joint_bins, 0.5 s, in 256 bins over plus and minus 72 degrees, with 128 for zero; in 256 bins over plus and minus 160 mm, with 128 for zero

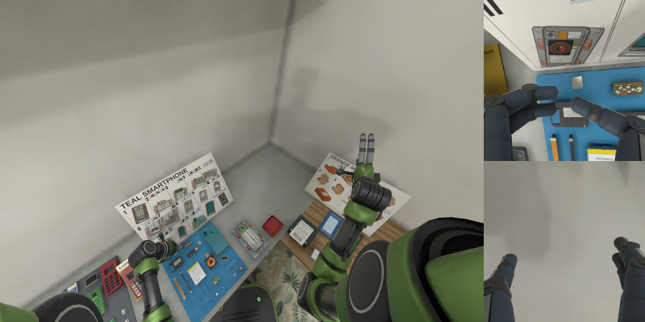R joints 40 0 138 1 -75 -19, 501 -538 1274, 87 -46 20, -3 34 94, 126, tips 0 -75 146, 12 74 147, -12 74 147. L joints 26 -18 106 32 -82 81, 362 317 794, 8 21 -98, 40 -90 -16, 15, tips 0 16 126, 12 -16 129, -12 -16 128. Torso joints 701. Base. Camera 111 -11 1707, 67 -9 -73, -13 -99 0

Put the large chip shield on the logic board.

128 128 128 128 128 128 255 128 128 128 128 128 128 128 128 128 128 136 121 118 85 69 34 128 128 129 128 127 129 128 129 129 128 128 128 128
